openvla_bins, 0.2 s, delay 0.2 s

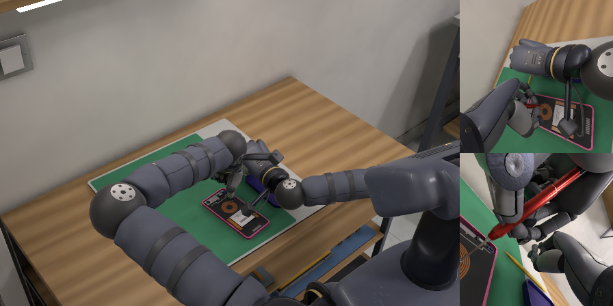R 23 14 1440, -27 -1 96, -50 -85 -15, 0, tips 35 65 102, 21 42 64, 5 40 64, -10 38 59, -22 38 55. L 1 103 1323, -8 86 51, -3 51 -86, 0, tips 18 -36 107, 19 -57 108, 6 -45 63, -11 -43 56, -22 -42 51. Base. Camera 1796, 2 -75 -66

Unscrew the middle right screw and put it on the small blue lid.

128 128 128 128 128 128 0 128 128 128 128 128 128 128 128 128 128 128 128 128 128 128 128 128 128 128 128 128 0 128 128 128 128 128 128 128 128 128 128 128 128 128 128 128 128 128 128
